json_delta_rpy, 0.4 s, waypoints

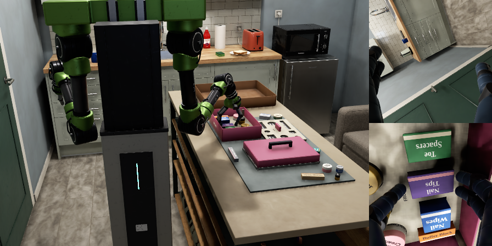R 374 -478 58, -1 17 -99, -5 98 17, 70, tips 0 -44 145, 12 43 147, -12 43 146. L 499 351 247, 89 -10 -45, -36 45 -82, 126, tips 0 75 145, 12 -74 147, -12 -74 147. Base. Camera -1467 -47 827, 92 -10 -38, -11 -99 -2

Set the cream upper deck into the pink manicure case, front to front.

{"right": {"position": {"x": -7.2, "y": -43.9, "z": 43.2}, "rotation": {"roll": 0.4, "pitch": 0.1, "yaw": 0.0}, "grip": 0.37, "thumb": {"thumb_x": 0.0, "thumb_y": 12.0, "thumb_z": 0.0}, "index": {"index_x": 0.0, "index_y": -12.1, "index_z": 0.0}, "middle": {"middle_x": 0.0, "middle_y": -12.2, "middle_z": 0.0}}, "left": {"position": {"x": 0.2, "y": -0.7, "z": 0.1}, "rotation": {"roll": -0.2, "pitch": 0.3, "yaw": 0.4}}, "base": {"forward": 0.0, "left": -0.4, "turn_left": 0.1}}
